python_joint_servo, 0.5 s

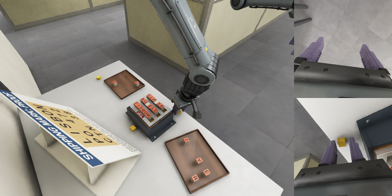R joints 13 86 -67 102 -45 -5 -46, 175 -496 26, -18 12 -98, -57 -82 0, 34. L joints 35 -16 -35 72 23 -111 15, 532 -58 217, 0 0 -100, 0 100 0, 94. Torso joints 580. Camera 257 -915 561, -34 57 -74, 87 50 -2
right.servo_j([0.220, 1.500, -1.175, 1.773, -0.793, -0.083, -0.799])
right.gripper.move(0.034)
left.servo_j([0.609, -0.279, -0.605, 1.258, 0.401, -1.933, 0.268])
left.gripper.move(0.094)
torso.move(0.580)

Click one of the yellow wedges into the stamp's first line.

right.servo_j([0.326, 1.331, -1.136, 1.489, -1.131, 0.121, -0.922])
left.servo_j([0.609, -0.280, -0.604, 1.257, 0.401, -1.933, 0.268])
